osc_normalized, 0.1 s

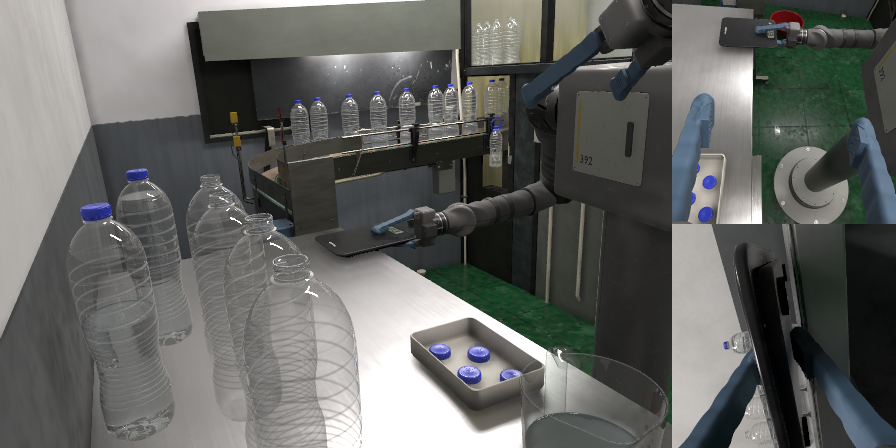R 446 -378 18, 99 14 0, 0 0 -100, 13. L 328 195 383, 2 -82 -57, -100 -1 -2, 124. Camera 811 816 437, -20 -94 -29, -97 23 -8

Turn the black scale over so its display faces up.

[0.000, -0.001, -0.009, -0.003, 0.004, 0.000, 0.14, 0.000, 0.000, 0.000, 0.000, 0.000, 0.000, -1.00]
